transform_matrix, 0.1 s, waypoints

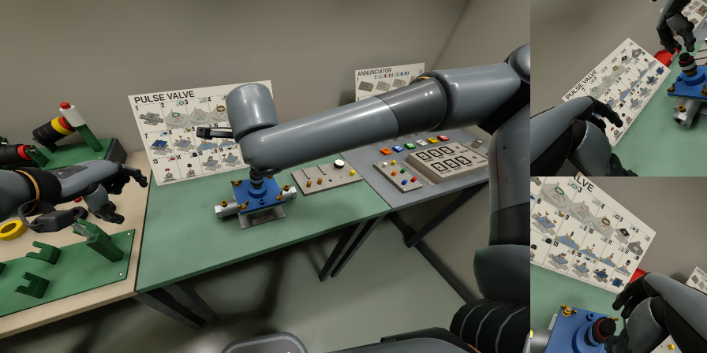R 514 -40 206, 2 -2 -100, 97 -23 2, 36, tips 15 21 123, 26 75 125, 6 72 124, -13 42 61. L 418 242 219, 19 -5 -98, -95 24 -20, 46, tips 17 -4 124, 27 -89 125, 6 -44 75, -13 -40 66. Base. Head -8 45. Camera 130 -11 535, 70 -10 -71, -14 -99 0
right matrix: 0.230 0.973 0.018 0.514 0.973 -0.230 -0.016 -0.040 -0.012 0.021 -1.000 0.206; gripper: 0.036; thumb: 0.015 0.021 0.123; index: 0.026 0.075 0.125; middle: 0.006 0.072 0.124; ring: -0.013 0.042 0.061
left matrix: -0.242 -0.952 0.188 0.418 -0.970 0.236 -0.054 0.242 0.007 -0.195 -0.981 0.219; gripper: 0.046; thumb: 0.017 -0.004 0.124; index: 0.027 -0.089 0.125; middle: 0.006 -0.044 0.075; ring: -0.013 -0.040 0.066
base: 0.000 0.000 0.000
head: -0.139 0.785

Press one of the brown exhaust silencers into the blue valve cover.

right matrix: 0.214 0.977 0.017 0.514 0.977 -0.214 -0.014 -0.040 -0.011 0.019 -1.000 0.209; gripper: 0.039; thumb: 0.015 0.019 0.124; middle: 0.006 0.074 0.124; ring: -0.013 0.041 0.066
left matrix: -0.244 -0.951 0.188 0.418 -0.970 0.237 -0.056 0.241 0.009 -0.196 -0.981 0.219; thumb: 0.017 -0.003 0.124; index: 0.028 -0.089 0.125
base: 0.000 0.000 -0.001
head: -0.154 0.785
